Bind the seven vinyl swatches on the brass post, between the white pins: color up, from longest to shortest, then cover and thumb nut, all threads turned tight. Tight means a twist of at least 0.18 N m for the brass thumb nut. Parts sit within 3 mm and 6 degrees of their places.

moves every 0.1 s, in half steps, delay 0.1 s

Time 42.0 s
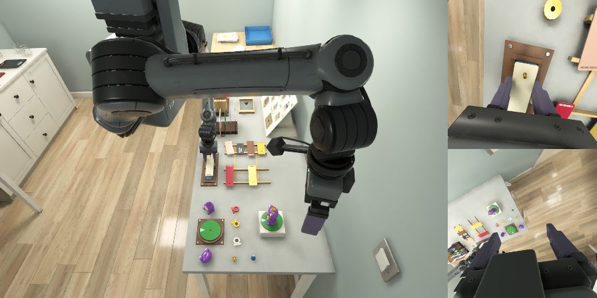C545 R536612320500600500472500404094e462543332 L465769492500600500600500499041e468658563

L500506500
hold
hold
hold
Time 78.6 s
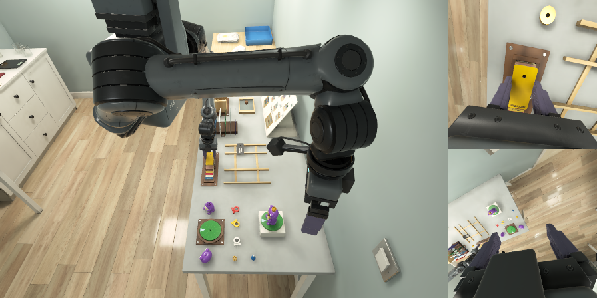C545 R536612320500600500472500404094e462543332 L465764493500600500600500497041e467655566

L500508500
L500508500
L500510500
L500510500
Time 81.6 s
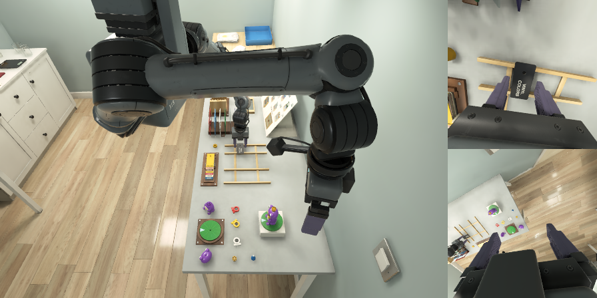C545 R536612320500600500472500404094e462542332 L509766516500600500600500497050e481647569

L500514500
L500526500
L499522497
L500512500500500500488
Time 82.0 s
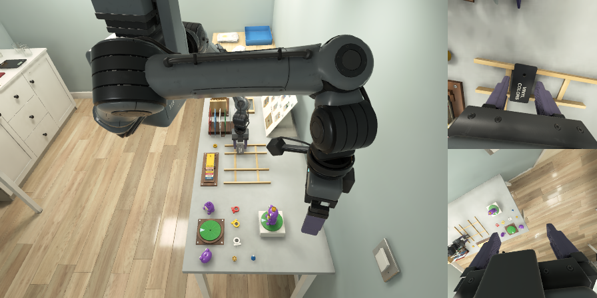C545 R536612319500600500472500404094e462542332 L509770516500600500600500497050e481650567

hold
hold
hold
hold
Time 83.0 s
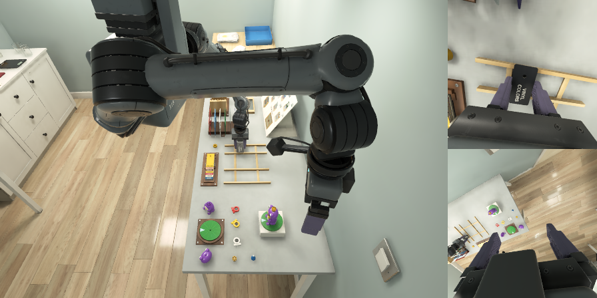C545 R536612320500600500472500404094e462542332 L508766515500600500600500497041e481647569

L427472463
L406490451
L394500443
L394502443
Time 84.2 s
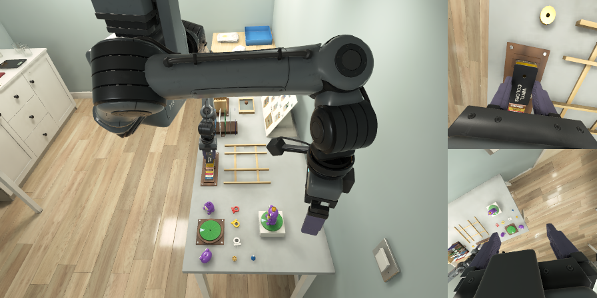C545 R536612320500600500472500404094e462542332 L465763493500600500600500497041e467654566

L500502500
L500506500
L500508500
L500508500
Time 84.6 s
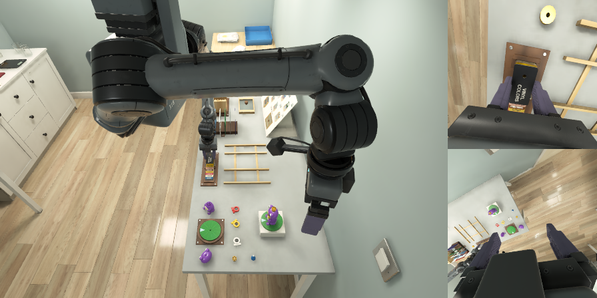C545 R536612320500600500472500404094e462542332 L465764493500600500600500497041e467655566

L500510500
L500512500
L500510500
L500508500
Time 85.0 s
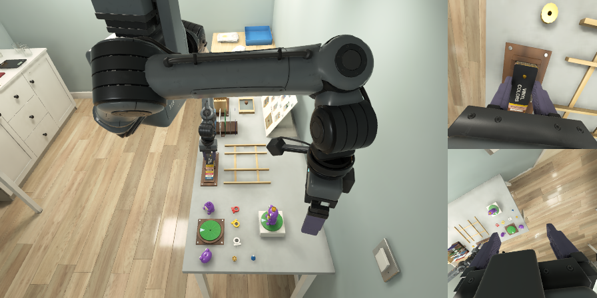C545 R536612320500600500472500404094e462542332 L465766493500600500600500497041e467656565

hold
hold
L500500500
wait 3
L500500500500500500510
L500500500500500500509
hold
hold
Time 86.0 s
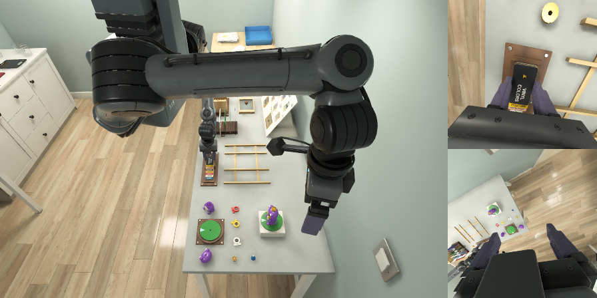C545 R536612320500600500472500404094e462543332 L465766493500600500600500497041e467656565

hold
hold
L500496500
L500484500
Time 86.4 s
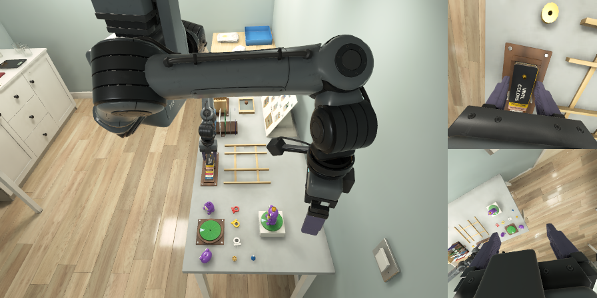C545 R536612320500600500472500404094e462542332 L465766493500600500600500497050e467656565

L501474503500494500500
L501474507500480500500
L502480514500462500490
L505490524500436500500
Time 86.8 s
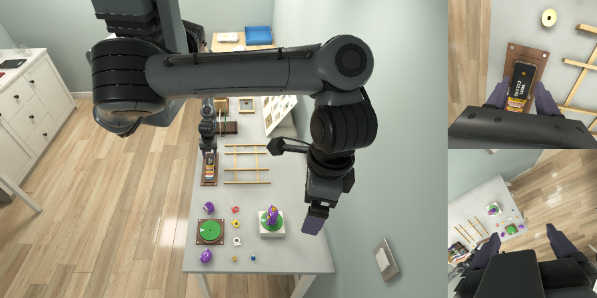C545 R536612320500600500472500404094e462542332 L465761494500600500600500509050e465653568

L507498534500414500500
L506500536500404500500
L506500536501402498500
L508500536501400498500
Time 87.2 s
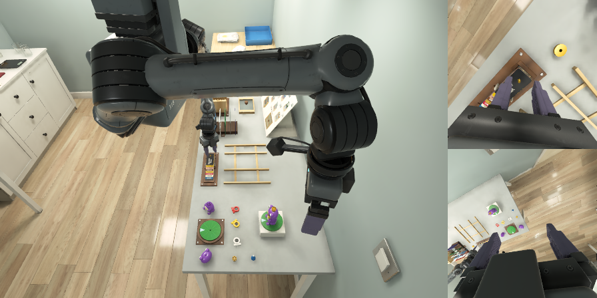C545 R536612320500600500472500404094e462543332 L467760500500600500579500561040e458649571

L508500536500400500500
L508500536500402500500e459482508
L506500536500402500500e458482505
L507500538500400500500e449484501
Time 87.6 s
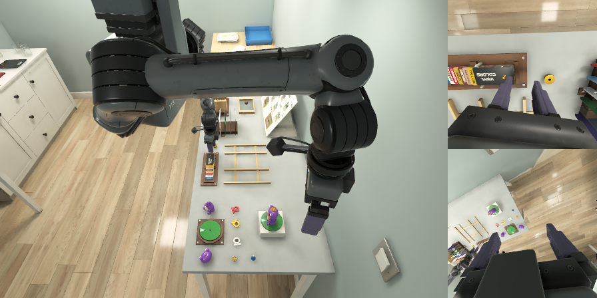C545 R536611320500600500472500404094e462542332 L468760509500600500505500600040e446644573

L507502538500400500500e443488494
L508502536501402498500e440492488
L508508535501402498500e436500477
L506524536500404500500e437512465
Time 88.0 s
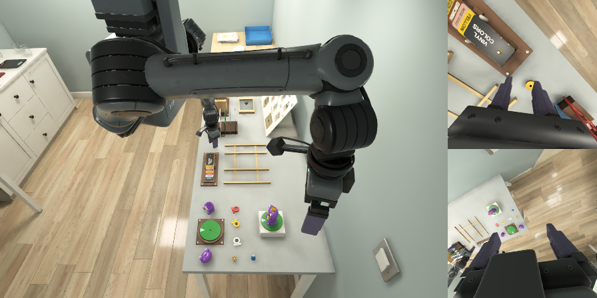C545 R536612320500600500472500404094e462542332 L470761518500600500434500575040e432643570

L506532531500418500500e446520460
L504528521500442500500e463520466
L501520512500466500500e479514478
L502510505501486498500
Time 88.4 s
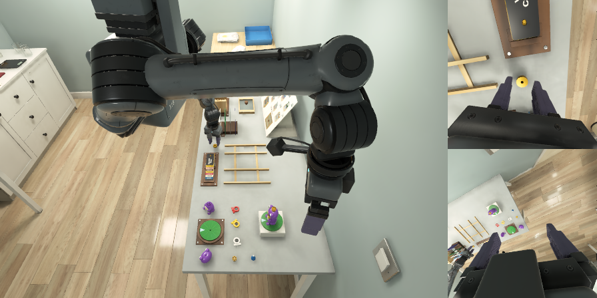C545 R536612320500600500472500404094e462542332 L471767524500600500405500530040e424647563

hold
hold
hold
L498488486500496500510
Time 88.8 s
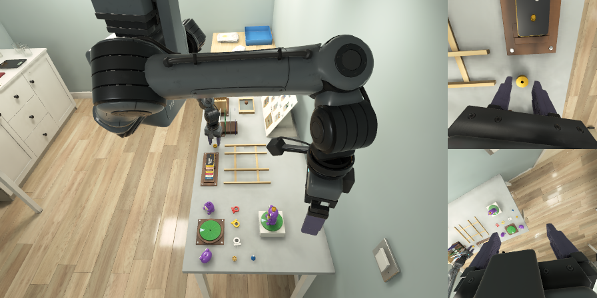C545 R536612320500600500472500404094e462542332 L471768524500600500404500526040e423647563

L494478469500492500500
L488480444500486500500
L484488425500480500500e477520468
L481496412500478500500e484526462
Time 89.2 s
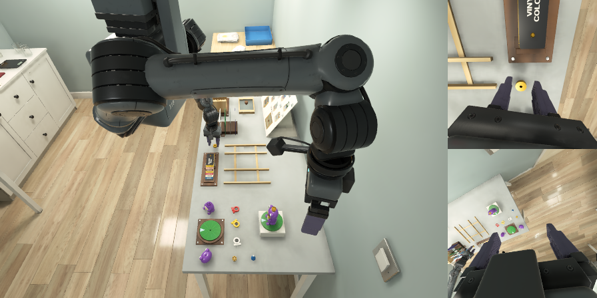C545 R536612320500600500472500404094e462542332 L470764517500600500402500520040e420647560

L483500417500478500500e489528462
L485504436500482500500e494524469
L491506461500490500500
L497502483500496500500
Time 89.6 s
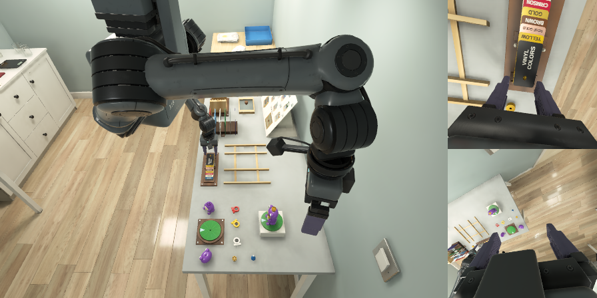C545 R536612319500600500472500404094e462543332 L466764500500600500400500504050e417653552

L500500496
hold
hold
L500510500
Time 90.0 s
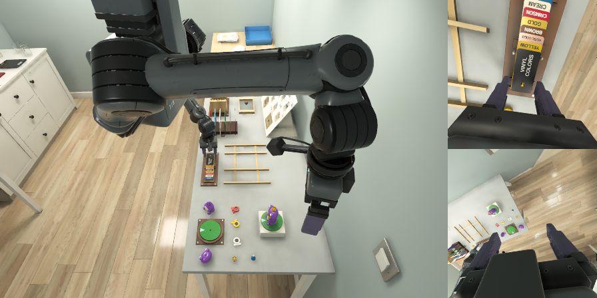C545 R536612320500600500472500404094e462542332 L465764498500600500400500502050e417654551

L500518500
L501518498
L500514500
L500508500
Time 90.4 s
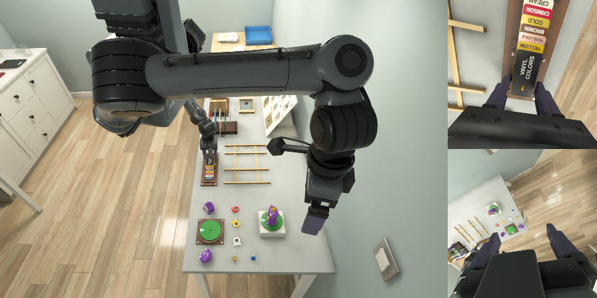C545 R536612320500600500472500404094e462542332 L465768498500600500400500503050e418656549

hold
hold
L500500500500500500489
hold
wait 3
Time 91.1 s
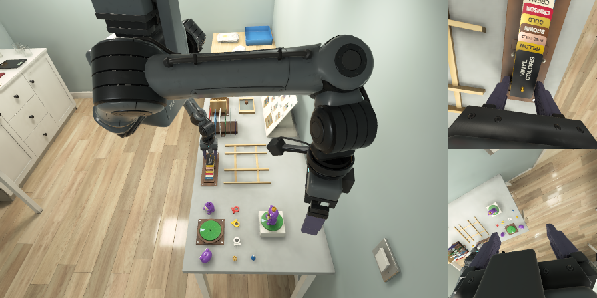C545 R536612320500600500472500404094e462542332 L465768498500600500400500503042e418656549

hold
L500498500500500500508
hold
L499500502
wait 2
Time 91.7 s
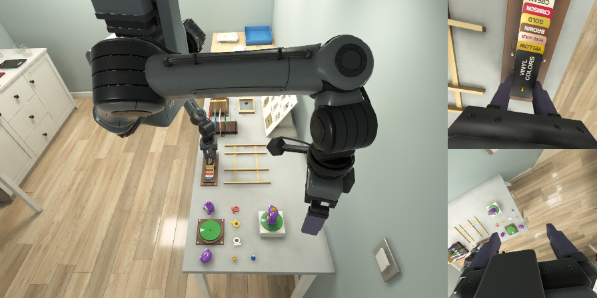C545 R536612320500600500472500404094e462542332 L465768498500600500400500503042e418656549

hold
hold
hold
hold
hold
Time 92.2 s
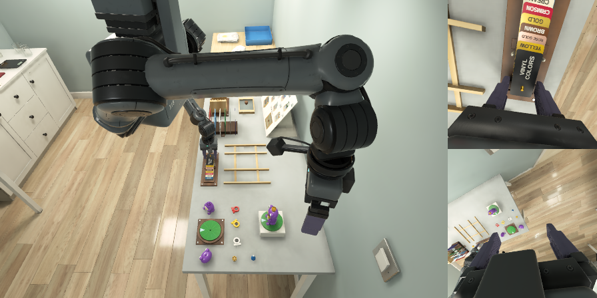C545 R536612320500600500472500404094e462542332 L465768498500600500400500503050e418656549

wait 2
L500488500
L501476503500498500500
L504474515500496500500
L507480534500492500490e486480511
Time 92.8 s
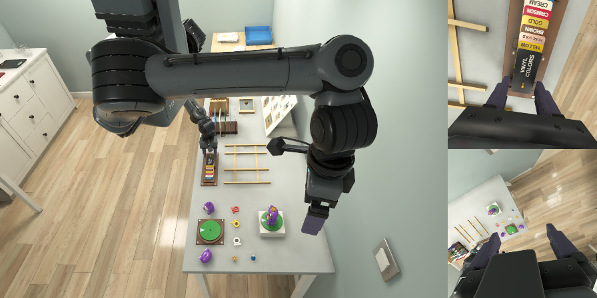C545 R536612319500600500472500404094e462542332 L466764499500600500400500501050e416653551

L513488559500484500500e481478507
L517498578500478500500e477482498
L517512583500476500500e483490494
L517520578500478500500
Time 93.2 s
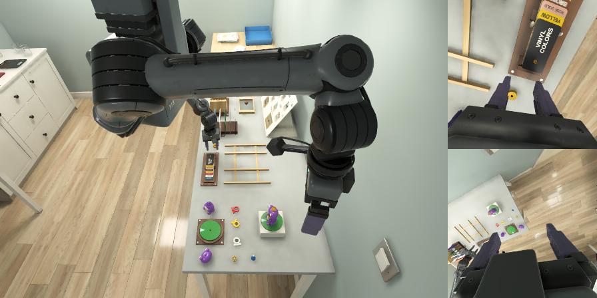C545 R536612320500600500472500404094e462543332 L469763512500600500401500488040e412650551

L513520559500484500500e491508481
L507518538500488500500e487514470
L502512516e490510478
L502502505
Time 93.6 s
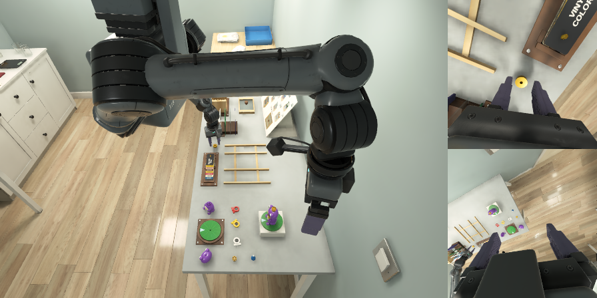C545 R536612319500600500472500404094e462543332 L471768524500600499403500477040e410652546

hold
L500500500
L500504500
L500516500
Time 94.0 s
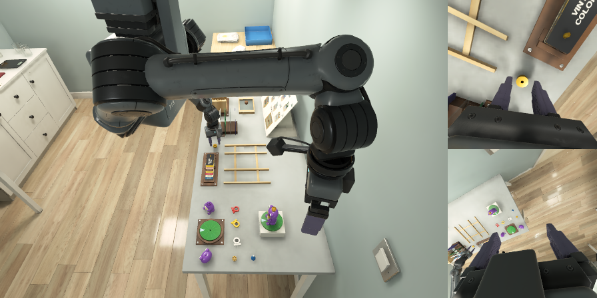C545 R536612320500600500472500404094e462543332 L471768524500600500403500477040e410652546

L500526500
L501522498
L500514500500500500477
hold
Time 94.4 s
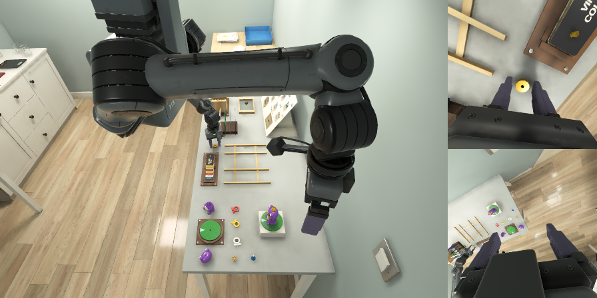C545 R536612320500600500472500404094e462543332 L471772524500600500403500477040e411654546

hold
hold
hold
hold
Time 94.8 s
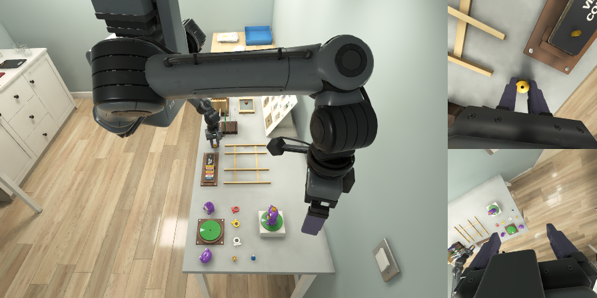C545 R536612320500600500472500404094e462543332 L471773524500600500403500477025e411654545

L500498500
L501484498500500500490
L501468498
L497450488500492500500
L492440470500482500500e449484453
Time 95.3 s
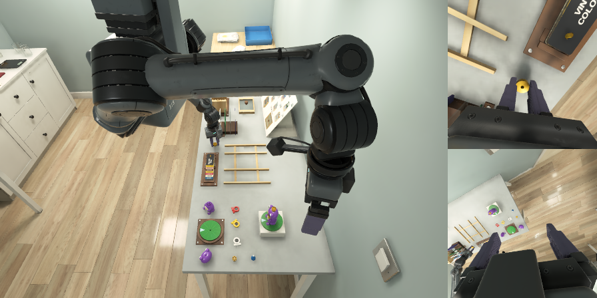C545 R536612320500600500472500404094e462543332 L471767524500600500403500476025e410652546

L485458445500466500500e437498406
L483482422500452500500e452504403
L482498413502448501500e474504431
L484506420502450501500e487504452
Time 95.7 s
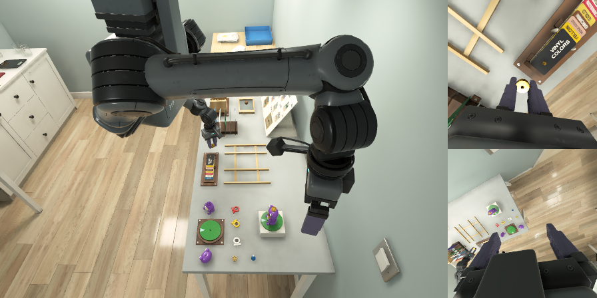C545 R536611319500600500472500404094e462542332 L468760508500600500417500445024e398651527

L487510437500462500500e495508467
L490510460500476500500
L497506483500488500500
hold
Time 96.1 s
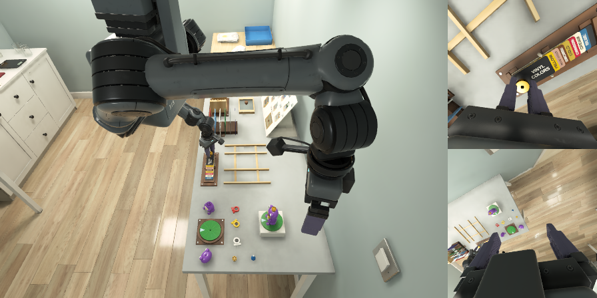C545 R536612320500600500472500404094e462543332 L465762498500600500430500429024e397652521

L500500500
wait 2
L500502500
L500506500
L500508500
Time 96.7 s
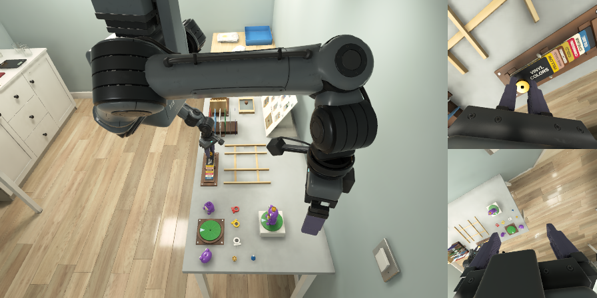C545 R536612320500600500472500404094e462543332 L465762498500600500430500429024e397653521

L500508500
L500506500
L502504501
L500504500
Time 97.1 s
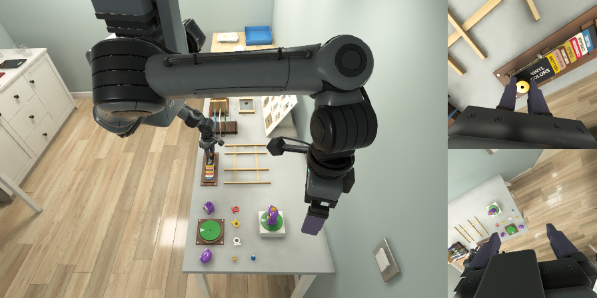C545 R536612320500600500472500404094e462543332 L465764498500600500430500429024e398653521

L500504500
hold
hold
L500502500500548500500e520502557
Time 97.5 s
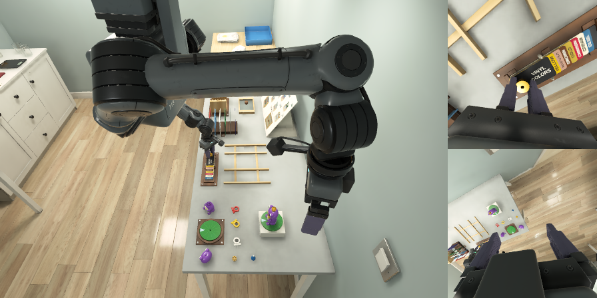C545 R536612320500600500472500404094e462542332 L465764498500600500430500429024e398653521

L500500500500596500500
L500500500500614500500e564502615
L499500497500614500500
L501500498500612500500e583500597
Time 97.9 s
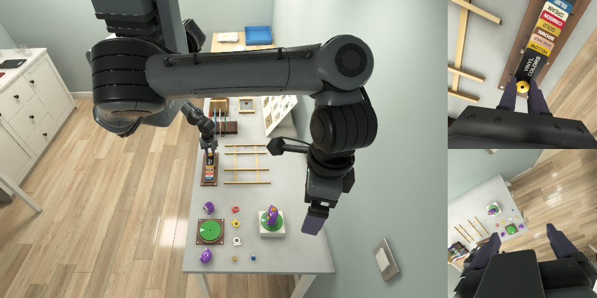C545 R536612320500600500472500404094e462542332 L466764498501600500400501501024e410654544

L498500499500612500500
L498500499499612502500
L498500499499612502500e596498559
L501500498500612500500
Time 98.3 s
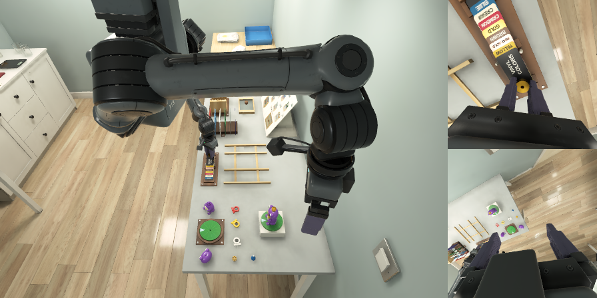C545 R536612320500600500472500404094e462542332 L465764498500600500437500577024e431653561

L500500500500612500500
L500500500502612501500
L500500500502612501500
L500500500502612501500
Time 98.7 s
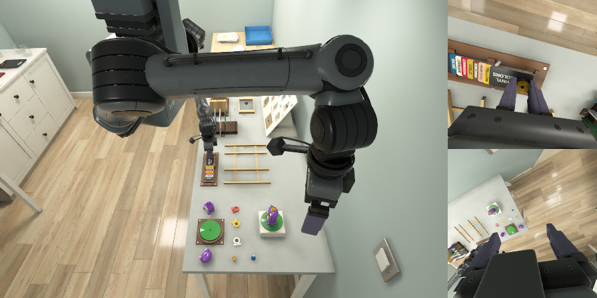C545 R536612320500600500472500404094e462542332 L465764498501600500508500600024e446653566

L500500500502612501500
L500500500500612500500
L500502500500612500500e564498500
L500502500502612501500
